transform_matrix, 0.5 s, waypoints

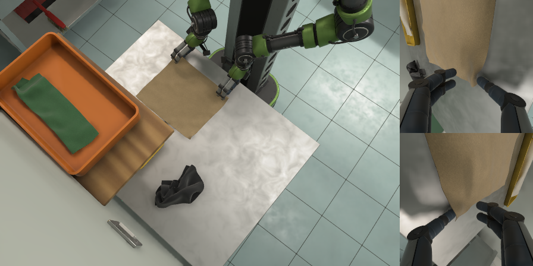R 256 -120 855, 63 -25 -74, 77 2 64, 37, tips 0 -28 146, 12 26 146, -12 26 146. L 256 123 855, 64 0 -77, -76 5 -64, 37, tips 0 28 145, 12 -26 146, -12 -27 146. Base. Camera 729 413 2141, -21 -19 -96, -66 75 0
right matrix: 0.148 0.765 0.626 0.256 0.967 0.020 -0.253 -0.120 -0.206 0.643 -0.737 0.855; gripper: 0.037; thumb: 0.000 -0.028 0.146; index: 0.012 0.026 0.146; middle: -0.012 0.026 0.146
left matrix: -0.042 -0.765 0.643 0.256 -0.999 0.053 -0.003 0.123 -0.032 -0.642 -0.766 0.855; gripper: 0.037; thumb: 0.000 0.028 0.145; index: 0.012 -0.026 0.146; middle: -0.012 -0.027 0.146
base: 0.000 0.000 0.000

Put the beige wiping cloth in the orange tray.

right matrix: 0.138 0.773 0.619 0.243 0.971 0.018 -0.238 -0.121 -0.195 0.634 -0.748 0.867; index: 0.012 0.026 0.147
left matrix: -0.034 -0.773 0.634 0.243 -0.999 0.046 0.003 0.122 -0.031 -0.633 -0.774 0.866; thumb: 0.000 0.027 0.145; index: 0.012 -0.027 0.146; middle: -0.012 -0.027 0.147
